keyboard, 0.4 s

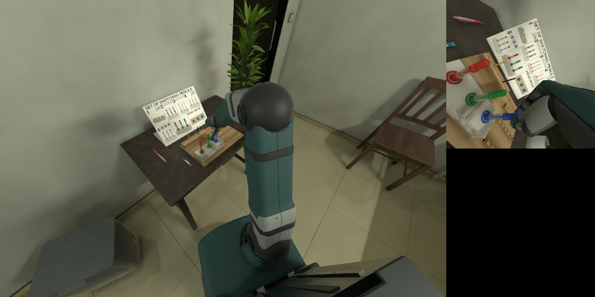R -41 572 646, 26 90 34, -71 -6 70, 0, tips 14 35 123, 16 56 125, 7 45 63. Base. Camera 728, 0 75 66, 100 0 0

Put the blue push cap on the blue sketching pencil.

> f6 x1 thumb 1 0 0 middle 0 0 -1
